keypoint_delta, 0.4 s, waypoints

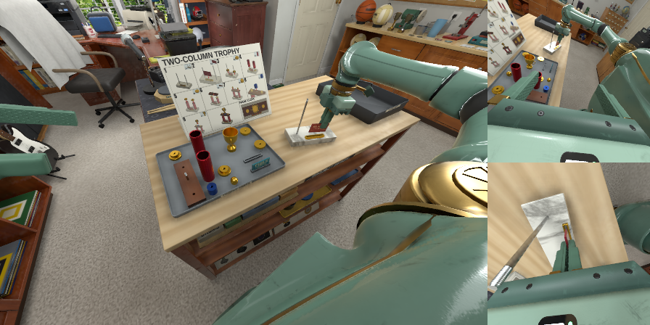R 295 364 503, -8 100 -1, 17 0 -99, 3. L -233 128 153, 84 37 39, 47 -15 -87, 110. Camera 456, 0 76 65, 100 0 0

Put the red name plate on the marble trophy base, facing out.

R502519501495499495493499504 L499500500
